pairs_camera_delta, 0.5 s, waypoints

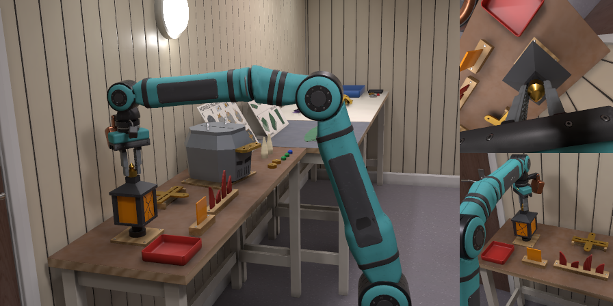R -289 53 1646, 4 97 24, -84 17 -52, 27. Camera 641, -4 -97 -24

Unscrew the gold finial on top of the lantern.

position x=+2 y=-1 z=-1 rotation rx=-3.0 ry=-66.2 rz=-16.3 grip=-27
